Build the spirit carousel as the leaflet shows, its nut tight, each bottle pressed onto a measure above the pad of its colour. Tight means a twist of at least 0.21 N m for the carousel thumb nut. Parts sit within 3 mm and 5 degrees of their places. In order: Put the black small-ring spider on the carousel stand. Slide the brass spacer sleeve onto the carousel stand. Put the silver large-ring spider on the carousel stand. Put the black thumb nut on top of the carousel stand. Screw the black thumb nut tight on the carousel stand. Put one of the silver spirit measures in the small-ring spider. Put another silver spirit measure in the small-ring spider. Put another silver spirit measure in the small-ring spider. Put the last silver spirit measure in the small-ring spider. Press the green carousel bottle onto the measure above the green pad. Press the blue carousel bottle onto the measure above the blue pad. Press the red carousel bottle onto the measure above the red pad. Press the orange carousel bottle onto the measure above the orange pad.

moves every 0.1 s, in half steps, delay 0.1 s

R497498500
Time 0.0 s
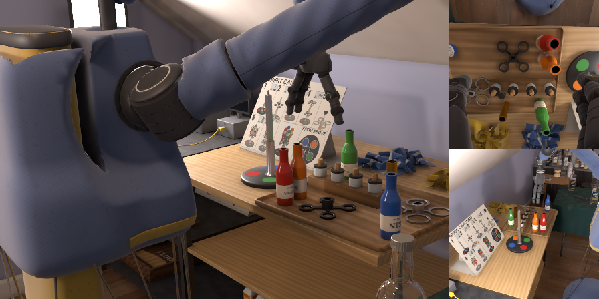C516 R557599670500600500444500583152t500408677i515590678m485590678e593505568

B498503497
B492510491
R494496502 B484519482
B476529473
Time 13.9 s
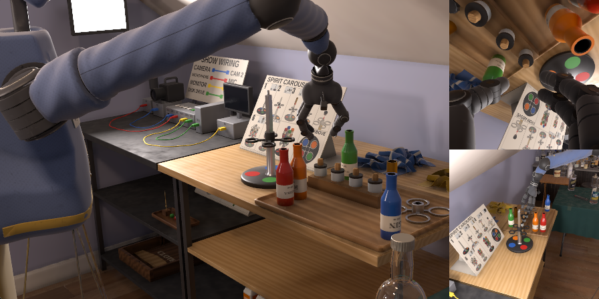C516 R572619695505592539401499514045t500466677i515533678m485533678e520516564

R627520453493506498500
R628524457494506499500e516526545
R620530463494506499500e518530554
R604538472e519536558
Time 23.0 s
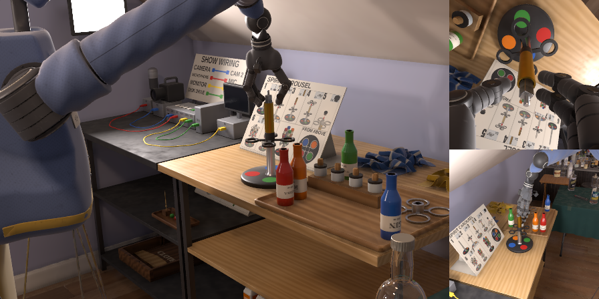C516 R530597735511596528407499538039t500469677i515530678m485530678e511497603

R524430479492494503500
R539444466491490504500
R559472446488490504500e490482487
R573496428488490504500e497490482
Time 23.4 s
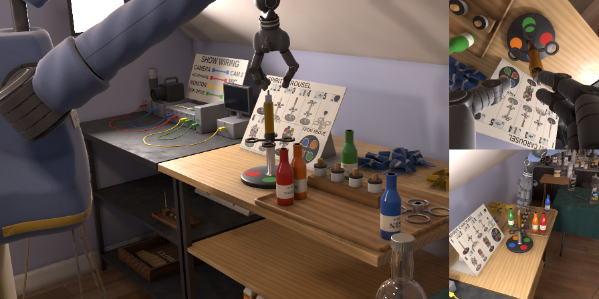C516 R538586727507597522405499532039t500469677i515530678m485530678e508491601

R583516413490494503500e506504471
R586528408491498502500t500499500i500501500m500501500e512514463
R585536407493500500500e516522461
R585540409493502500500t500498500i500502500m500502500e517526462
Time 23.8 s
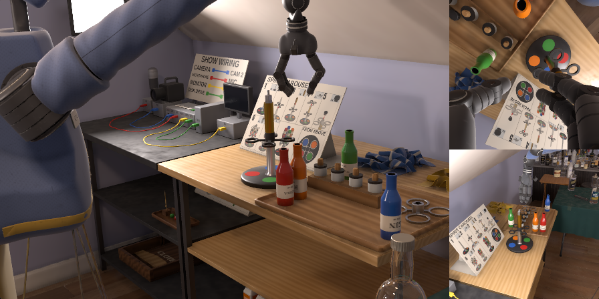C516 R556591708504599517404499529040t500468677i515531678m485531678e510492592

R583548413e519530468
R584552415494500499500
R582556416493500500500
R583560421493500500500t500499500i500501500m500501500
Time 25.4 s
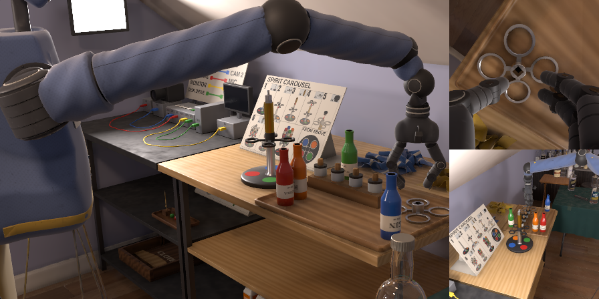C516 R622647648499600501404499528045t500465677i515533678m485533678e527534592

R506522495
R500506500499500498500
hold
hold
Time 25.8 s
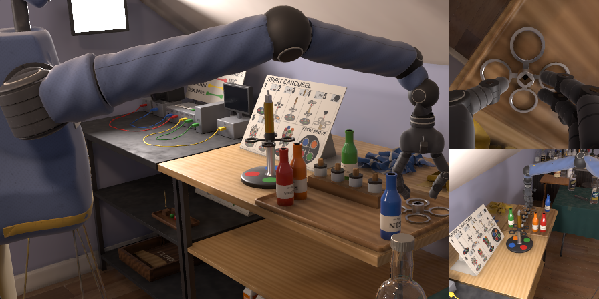C516 R623650647500600501404500528045t500465677i515533678m485533678e528536593

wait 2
R496496501
R494494499
hold
R497496500
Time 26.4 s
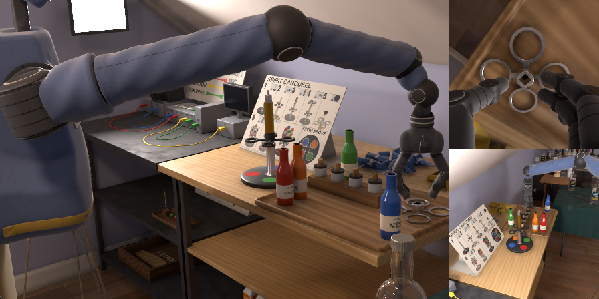C516 R623650647500600500404500528045t500465677i515533678m485533678e528536592

hold
hold
R498512504
R499526506
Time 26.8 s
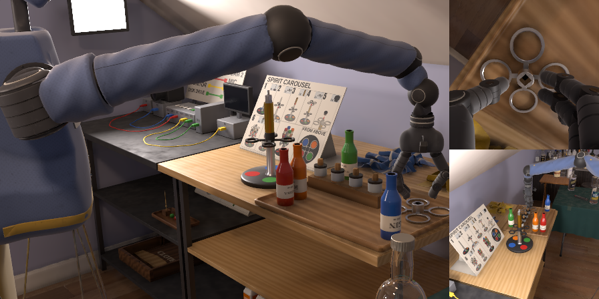C516 R623650647500600500404500528045t500465677i515533678m485533678e528537592

R499536506e508546514
R500532503t500504500i500496500m500495500e509550508
R497522500t500512500i500488500m500488500
Rt500502500i500498500m500498500
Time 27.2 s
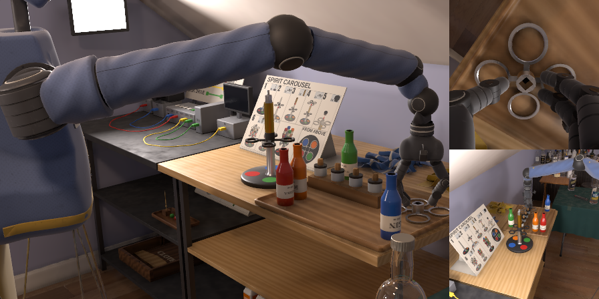C516 R623657647500600500404500528041t500468677i515531678m485530678e529543593

Rt500509498i500493498m500493498
Rt500505500i500495500m500498500
Rt500508498i500493499m500493498
Rt500512496i500491498m500489497
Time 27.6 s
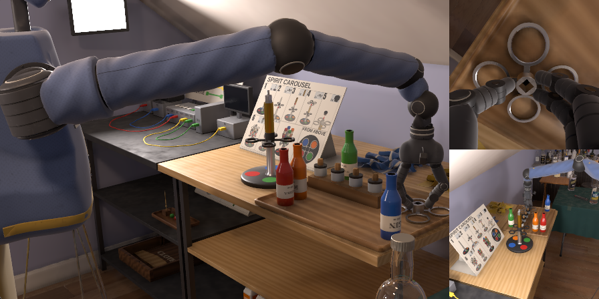C516 R623657647500600500404500528025t500477676i515523678m485524678e529543593

R496488501t500512495i500491496m500488496
R496476501t500512496i500490497m500488497
R498460501t500511496i500492497m500489497
R498456501t500510497i500492498m500490498
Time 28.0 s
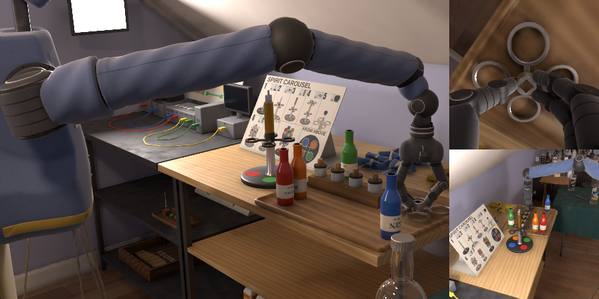C516 R623655647500600501404500528021t500478675i515521677m485522678e529541592

R497468502i500493498
R496486501m500491497
Rt500509497i500494498m500492497
Rt500508497i500495498
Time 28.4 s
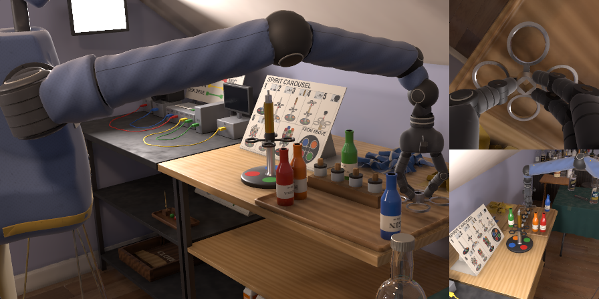C516 R623650647500600500404500528021t500478676i515521677m485522678e529539592

R496492501500498500500t500507498i500496499m500493498
R491472502500496500500
R481450502500490500500m500494498
R462426503498478501500t500507498
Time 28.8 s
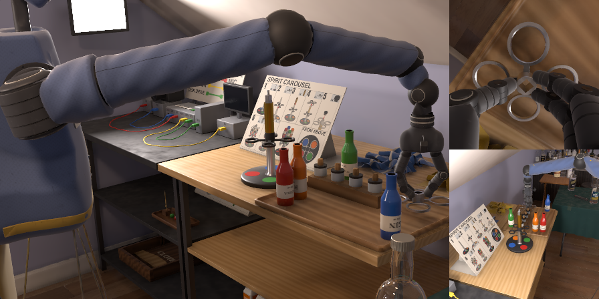C516 R623647647500600501403500526022t500477676i515522677m485522678e528535591

R444408505498468501500t500506498
R424398509498460501500i500496499
R408400514497458502500
R397406522494460502500
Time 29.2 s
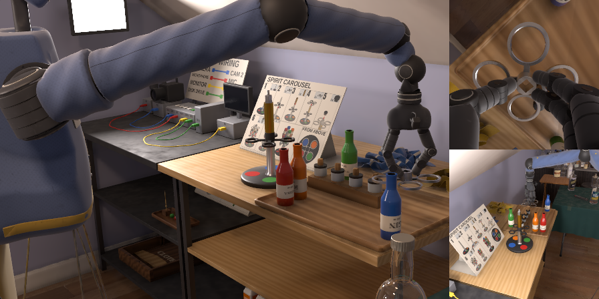C516 R610629648501600499400501502022t500477676i515522678m485522678e522518581

R393412530492462503500m500494498e465420494
R388418534492466503500i500497499e464424499
R385422536491468502500e464428502
R383426537490470500500
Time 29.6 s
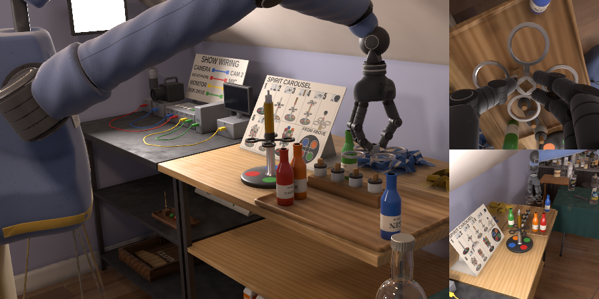C516 R588612654501600494403500476022t500477676i515522678m485522678e514500577

R382428539490472500500
R382430543491472502500
R384430549493470500500
R388434561493466500500e462444533
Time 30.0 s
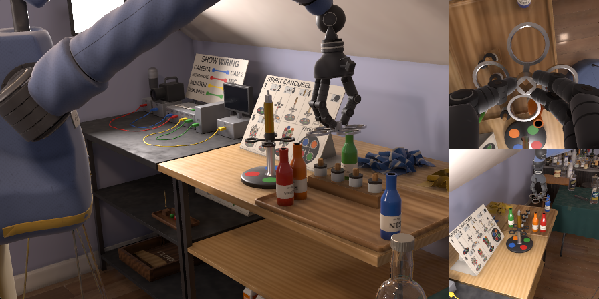C516 R564598662505599489410500456022t500477676i515522678m485522678e506487578

R393438575496464501500e459440548
R404442589497462502500e435420571
R414448599501460504500e424414582
R428456611504456505500e443442580
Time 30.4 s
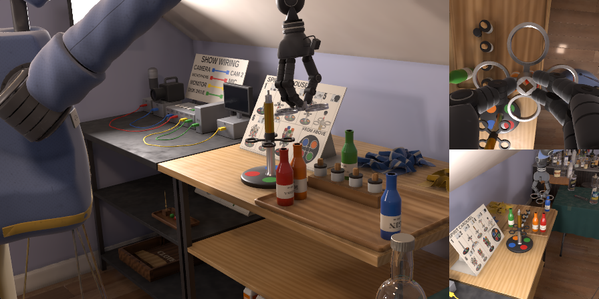C516 R544586677509599487424499434022t500477676i515522678m485522678e493471591

R443464620506456508500e472478576
R463478628507456510500e501512579
R476484635508454511500
R483492638508454511500
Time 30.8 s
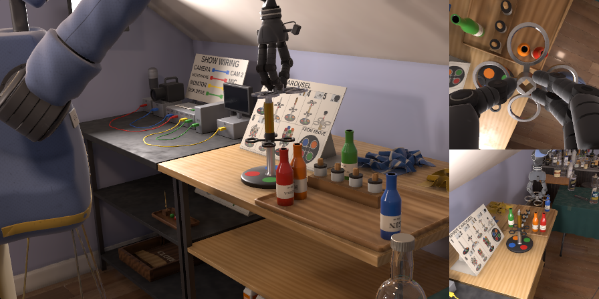C516 R533580702507600493449498414022t500477676i515522678m485522678e489469608

R482494636507456512500
R483500625507462512500
R487506607506468511500
R493514578505476506500
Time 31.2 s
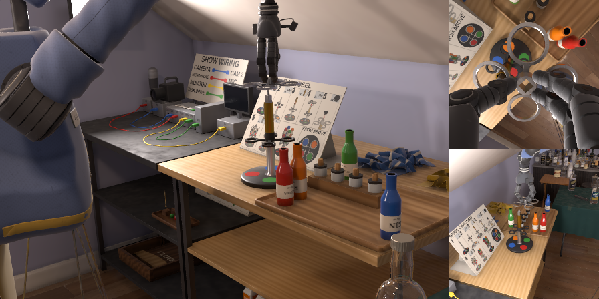C516 R530580729499600498477497403022t500477676i515522678m485522678e487474629

R495520551505484504500
R497514522504492502500
hold
R497496500
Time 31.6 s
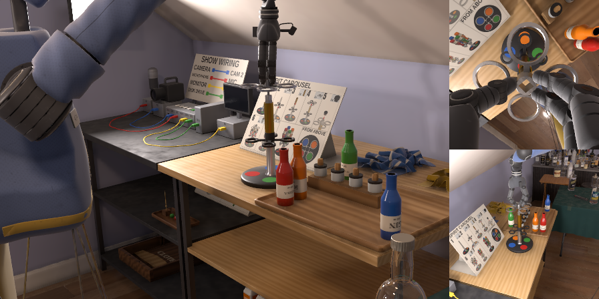C516 R530584738496600499487499401022t500477676i515522678m485522678e488477635

hold
hold
R498504501500500497500
R497512500501500494500
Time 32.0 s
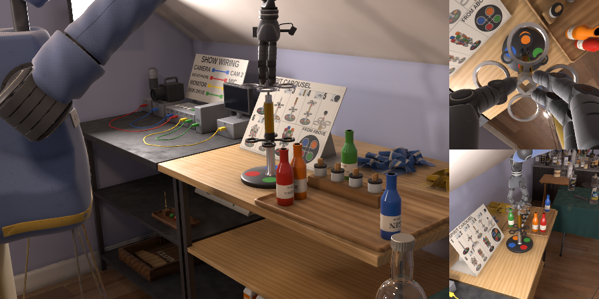C516 R530584738496600500487499401022t500477676i515522678m485522678e488477634

R494520499
R496522501
R498526501
R498526501
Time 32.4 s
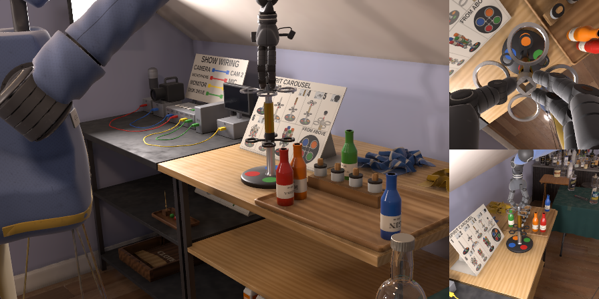C516 R530588738499600500487500401022t500477676i515522678m485522678e490479633

R496526501
R496524501
R497520500
R498514501
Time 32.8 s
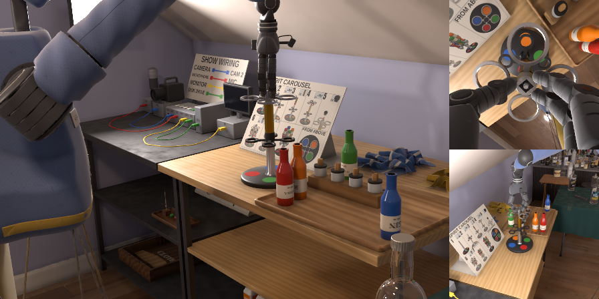C516 R530594738498600500487500401022t500477676i515522678m485522678e492482633

R498508501
hold
hold
Rt500504499i500498500m500496499
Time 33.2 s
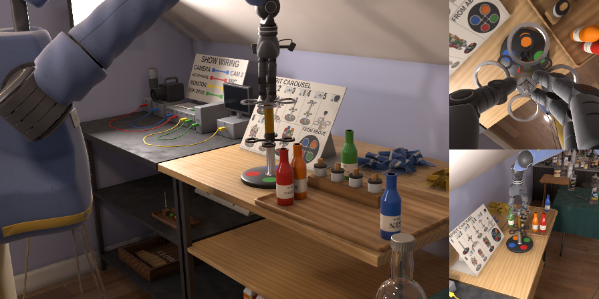C516 R530596737498600500487500401023t500477676i515522678m485523678e493482634

R497496500t500501500i500499500m500498500
Rt500499500i500501500m500501500
Rt500498500i500502500m500502500
Rt500497500i500504500m500504500
Rt500496500i500505500m500504500
R497498502t500494500i500506500m500506500
hold
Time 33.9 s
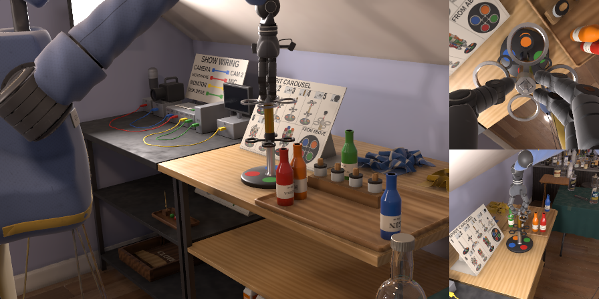C516 R530596737498600500487500401032t500472677i515526678m485527678e493482633

Rt500497500i500503500
R499494498
R505476494499496498500t500499500
R517460482499492498500
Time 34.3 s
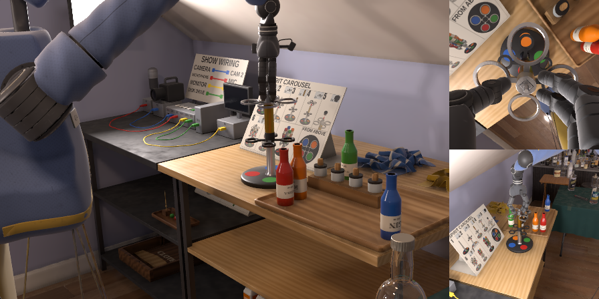C516 R530595737498600500487500401039t500469677i515530678m485531678e492481633

R540462457500480497500e488474477
R569476431500468497500e497478460
R589498411502460499500e509488451
R598518407502456499500t500499500i500501500m500501500
